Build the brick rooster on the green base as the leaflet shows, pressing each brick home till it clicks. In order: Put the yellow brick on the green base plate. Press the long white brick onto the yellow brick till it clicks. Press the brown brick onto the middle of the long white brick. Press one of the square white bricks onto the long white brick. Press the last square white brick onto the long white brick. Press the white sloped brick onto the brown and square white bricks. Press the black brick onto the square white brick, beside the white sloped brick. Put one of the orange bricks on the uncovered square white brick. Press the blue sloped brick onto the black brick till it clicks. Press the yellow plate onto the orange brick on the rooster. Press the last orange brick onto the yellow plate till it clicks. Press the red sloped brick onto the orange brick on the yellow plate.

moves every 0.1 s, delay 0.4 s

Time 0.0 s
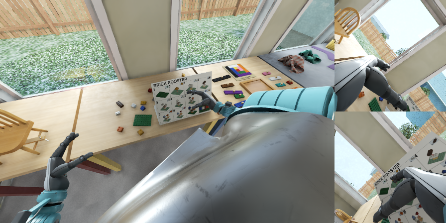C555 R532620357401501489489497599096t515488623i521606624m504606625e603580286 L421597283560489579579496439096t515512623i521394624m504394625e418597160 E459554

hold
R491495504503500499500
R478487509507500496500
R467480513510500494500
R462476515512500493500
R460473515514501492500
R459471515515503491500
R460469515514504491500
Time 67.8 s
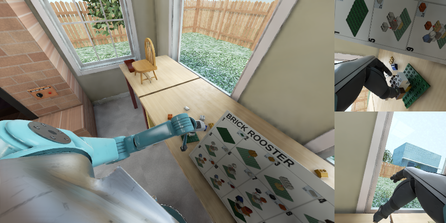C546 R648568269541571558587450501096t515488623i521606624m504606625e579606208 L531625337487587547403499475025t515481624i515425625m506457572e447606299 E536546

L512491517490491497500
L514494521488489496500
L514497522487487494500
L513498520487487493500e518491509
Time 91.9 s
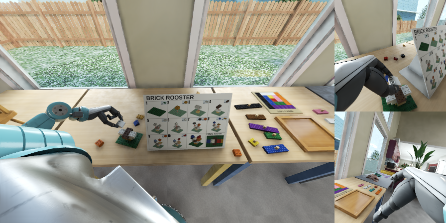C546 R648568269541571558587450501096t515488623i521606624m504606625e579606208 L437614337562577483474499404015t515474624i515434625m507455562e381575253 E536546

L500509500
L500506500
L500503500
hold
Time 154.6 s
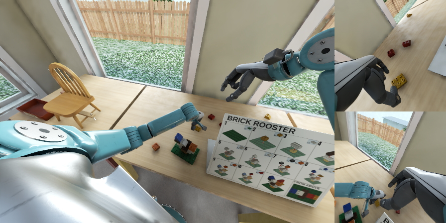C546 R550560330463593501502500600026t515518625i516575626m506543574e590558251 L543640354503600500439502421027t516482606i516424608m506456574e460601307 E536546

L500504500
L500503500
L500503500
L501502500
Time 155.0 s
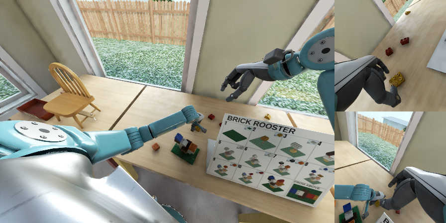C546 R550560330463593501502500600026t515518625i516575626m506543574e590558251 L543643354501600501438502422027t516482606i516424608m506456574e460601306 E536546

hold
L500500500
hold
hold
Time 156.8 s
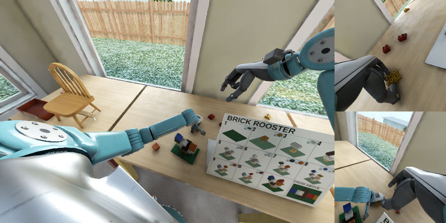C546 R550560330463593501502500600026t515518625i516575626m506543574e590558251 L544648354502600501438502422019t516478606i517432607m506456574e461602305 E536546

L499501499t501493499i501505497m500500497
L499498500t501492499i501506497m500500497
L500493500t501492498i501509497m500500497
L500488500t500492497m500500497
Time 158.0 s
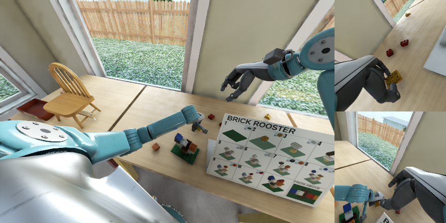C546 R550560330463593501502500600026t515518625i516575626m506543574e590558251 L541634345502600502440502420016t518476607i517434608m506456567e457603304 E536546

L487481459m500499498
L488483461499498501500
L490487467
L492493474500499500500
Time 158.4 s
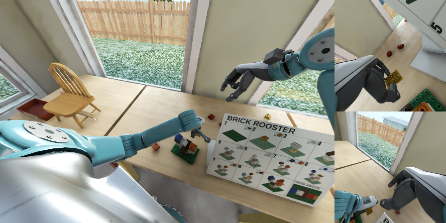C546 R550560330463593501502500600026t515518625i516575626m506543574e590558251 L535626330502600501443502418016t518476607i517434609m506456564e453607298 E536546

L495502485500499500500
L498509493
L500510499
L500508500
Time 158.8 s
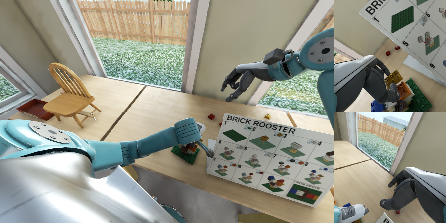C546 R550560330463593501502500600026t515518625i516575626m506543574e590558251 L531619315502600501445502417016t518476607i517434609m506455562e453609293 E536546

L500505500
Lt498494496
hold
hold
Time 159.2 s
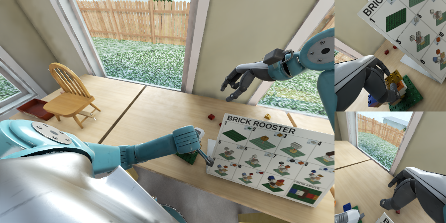C546 R550560330463593501502500600026t515518625i516575626m506543574e590558251 L530623312502600501446502416016t518476607i517434609m506455562e451610291 E536546

hold
L500500501496501498500
L499501501493502496500
L499501502492502495500
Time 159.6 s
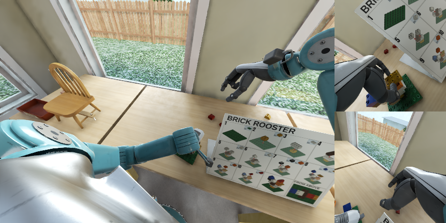C546 R550560330463593501502500600026t515518625i516575626m506543574e590558251 L530623312502600501446502416016t517476607i517434609m506455562e451610291 E536546

L499501502493502495500
L499502501495501497500
L500503500
L500502500
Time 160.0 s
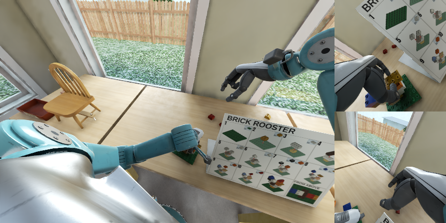C546 R550560330463593501502500600026t515518625i516575626m506543574e590558251 L530623312505600494444498417016t517476607i517434609m506455562e449610291 E536546

L500501500
hold
hold
hold
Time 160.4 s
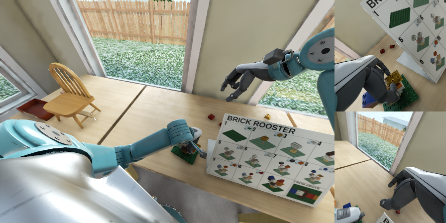C546 R550560330463593501502500600026t515518625i516575626m506543574e590558251 L530624312509599488443495418016t517476607i517434609m506455562e447610291 E536546

L500500500500498499500
L500500500499497498500e497500500
L500501499
L500502500
L500503500
L500503500
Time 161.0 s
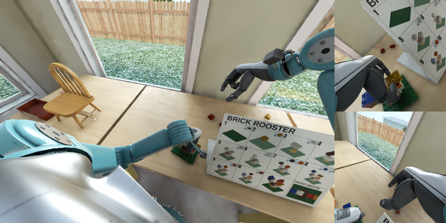C546 R550560330463593501502500600026t515518625i516575626m506543574e590558251 L530624312510599488445496417016t517476607i517434609m506455562e447610290 E536546

hold
L500503500
hold
L499503500
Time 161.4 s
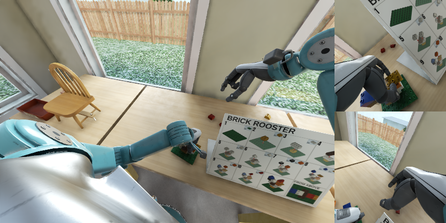C546 R550560330463593501502500600026t515518625i516575626m506543574e590558251 L530625312511599488445496417016t517476607i517434609m506455562e446610290 E536546

hold
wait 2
L500501500
L499500500
L499499500
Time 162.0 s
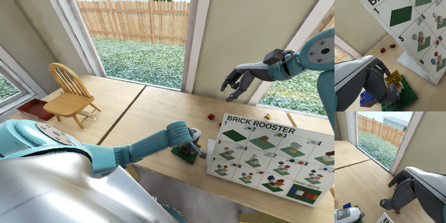C546 R550560330463593501502500600026t515518625i516575626m506543574e590558251 L529625312511599488445495417016t517476607i517434609m506455562e446610290 E536546

L500498500500499500500
L501499500
hold
L500502500
hold
L500502500
L500503500
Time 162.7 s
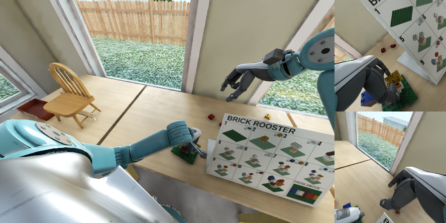C546 R550560330463593501502500600026t515518625i516575626m506543574e590558251 L530625312511599488446495416016t517476607i517434609m506455562e447611290 E536546

hold
hold
hold
hold
hold
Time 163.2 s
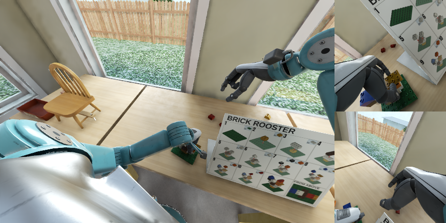C546 R550560330463593501502500600026t515518625i516575626m506543574e590558251 L530625312511599488446496416016t517476607i517434609m506455562e446611290 E536546

L499501500
L500500500
L500499500
L500498500
L500499500
Lt498494497
L500502500
L500502500
L500502500
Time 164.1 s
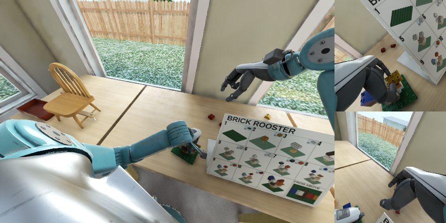C546 R550560330463593501502500600026t515518625i516575626m506543574e590558251 L529625312511599488446495416016t517476607i517434609m506455562e447611290 E536546

L500503500
hold
hold
L500504500
hold
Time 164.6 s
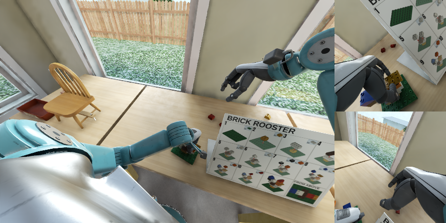C546 R550560330463593501502500600026t515518625i516575626m506543574e590558251 L530625312511599488446496416016t516475607i517434609m506455562e446611290 E536546

hold
L500501500
L500500500500499500500
L500499499500498500500
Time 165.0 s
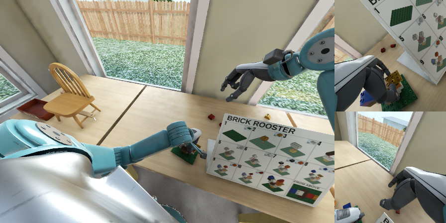C546 R550560330463593501502500600026t515518625i516575626m506543574e590558251 L530625312511599488446496416016t516475607i517434609m506455562e446611290 E536546

L500498499500497500500
L501499499
L501501500
L500502500
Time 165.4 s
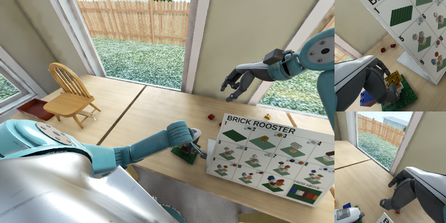C546 R550560330463593501502500600026t515518625i516575626m506543574e590558251 L530625312511599488447496415016t515475607i517434609m506455562e447611290 E536546

L500502500
L500502500
L500502500
L500503500
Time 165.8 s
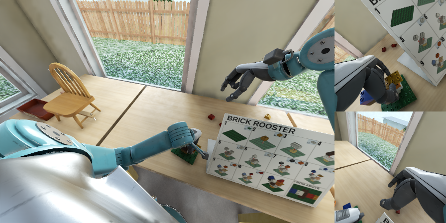C546 R550560330463593501502500600026t515518625i516575626m506543574e590558251 L530625312511599488449496414016t515475607i517434609m506455562e447611289 E536546

hold
hold
hold
hold
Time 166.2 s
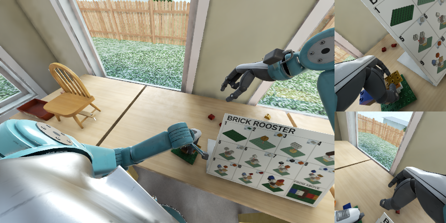C546 R550560330463593501502500600026t515518625i516575626m506543574e590558251 L530625312511599488449496414016t515476607i517434609m506455562e447611289 E536546

L499504501
L498505501
L498505501
L498506501
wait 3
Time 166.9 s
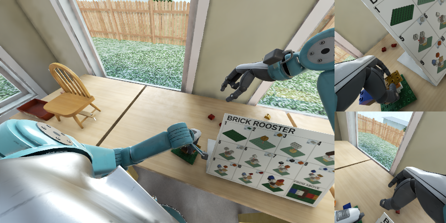C546 R550560330463593501502500600026t515518625i516575626m506543574e590558251 L530626312512599488449496414016t516476607i517434608m506455562e447611289 E536546

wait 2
L499503500t500497498i501506498
L500501500t499500500i500501500
Lt500501500i500499500
L500500500t500502500i500498500
Lt500503500i500497500
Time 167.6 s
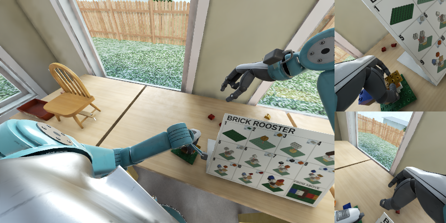C546 R550560330463593501502500600026t515518625i516575626m506543574e590558251 L530626312512599488448496414016t516476607i517434608m506455562e446611289 E536546

L500498500t500504500i500497500
L500494500t500506500i499493500m500501504
L500491500t501496499i500504499m500501512
L499492500i500506499
L498494500t501495499i500506499
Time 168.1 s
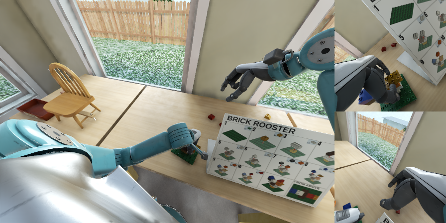C546 R550560330463593501502500600026t515518625i516575626m506543574e590558251 L530626312511599488449495414020t516478607i517431609m506455562e447611289 E536546

L498496500t501497500i501505500
L499498500t501498500i501505500
L500499500
Lt500497500i500505500
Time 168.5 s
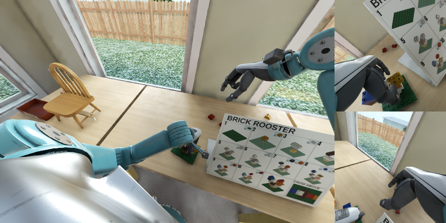C546 R550560330463593501502500600026t515518625i516575626m506543574e590558251 L529623312511599488449496414015t516476606i517434608m506456574e448611290 E536546

Lt500496500i500505500
L500501500t500496500i500505500
L500502500t500495500
L500502500t500496500
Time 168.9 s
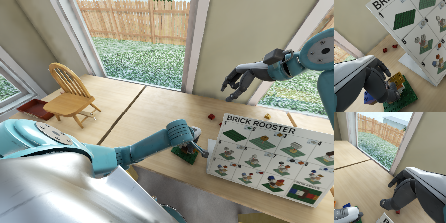C546 R550560330463593501502500600026t515518625i516575626m506543574e590558251 L529622312511599488449496414011t517473606i518439608m506456574e448611290 E536546

L500502500t500496500
L500503500t500496500
L500504500t500496500
L500504500t500501500
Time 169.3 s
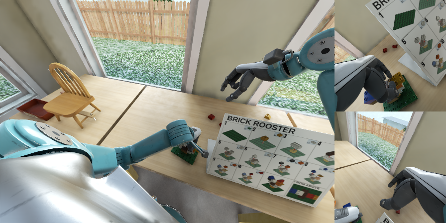C546 R550560330463593501502500600026t515518625i516575626m506543574e590558251 L529622312511599488449496414003t517468606i518443608m506456574e448611290 E536546

L499505501t501499498i501503498m500500499
L498505501t500499500i500501500m500501500
L498506501t500499499i500502499
Lt500496498i500503499m500500498
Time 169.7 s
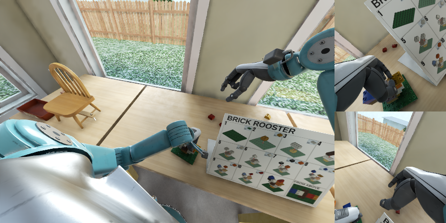C546 R550560330463593501502500600026t515518625i516575626m506543574e590558251 L529624312511599488449496414000t517464607i518443608m506456574e447611289 E536546

L498505500t501493496i501506497m500500497
Lt501494497i501505498m500500497
Lt500496499i500503500m500500497
Lt500502503i499495504m500500502
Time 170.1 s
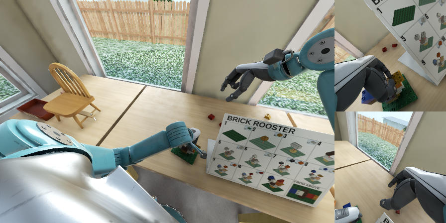C546 R550560330463593501502500600026t515518625i516575626m506543574e590558251 L529625312512599488449496414000t518464606i519446606m506457574e446611289 E536546

Li499494505
Li498493505
Lt499502502i498493505m500500502
hold
Li498493505
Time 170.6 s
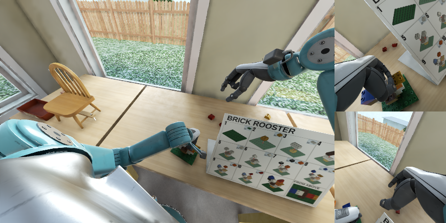C546 R550560330463593501502500600026t515518625i516575626m506543574e590558251 L529625312512599488449496414000t518461605i520448605m507457571e446611289 E536546

L500502500
L500499500t499505501i498490504
L500495500t499512501i497484503
L500491501t499514500i497478501
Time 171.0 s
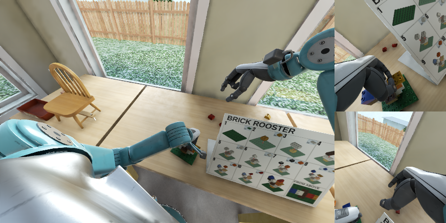C546 R550560330463593501502500600026t515518625i516575626m506543574e590558251 L529625312512599488448496414000t518461606i519445607m507457574e446611289 E536546

L500487501t500514500i498481498
L500487500t499509499i499493497
L500491499i501502498
hold
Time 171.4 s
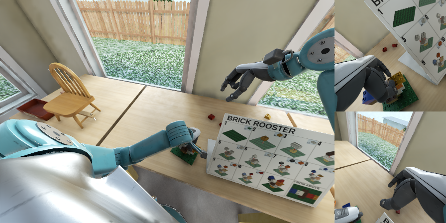C546 R550560330463593501502500600026t515518625i516575626m506543574e590558251 L529622312511599488449496414017t517473607i516426610m507457574e447611290 E536546

L500500500t500501500
hold
hold
Lt501502504i499497506
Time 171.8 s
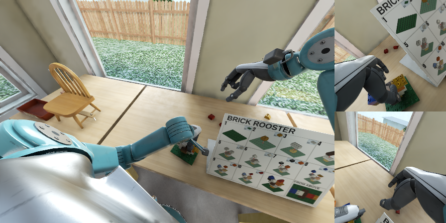C546 R550560330463593501502500600026t515518625i516575626m506543574e590558251 L528619312511599488449496414024t516480606i516424607m507457574e449610291 E536546

Lt502509512i498488514
Lt501520517i498476516
Lt498527513i500474510
Lt498523505
Lt499512500
Lt499505499
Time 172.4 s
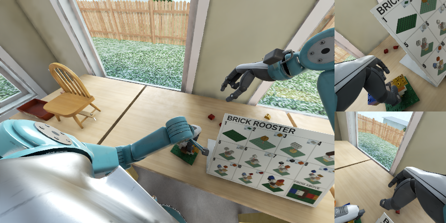C546 R550560330463593501502500600026t515518625i516575626m506543574e590558251 L528619312511599488449496414040t518489618i514412621m507457574e449610291 E536546

hold
hold
hold
hold
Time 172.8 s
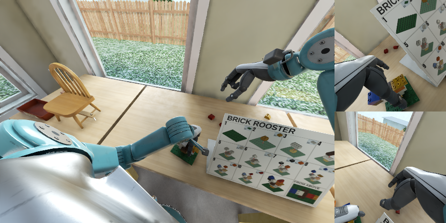C546 R550560330463593501502500600026t515518625i516575626m506543574e590558251 L528619312511599488449496414071t515512623i516395624m507457574e449610291 E536546

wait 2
L499491501500501499500
L495483503499502497500
L484488509497503495500
L473499516495504493500t500496501i500508501e460497503
L466510519494506491500t500490501i500514501
L463517519494507489500t500487501i499516501
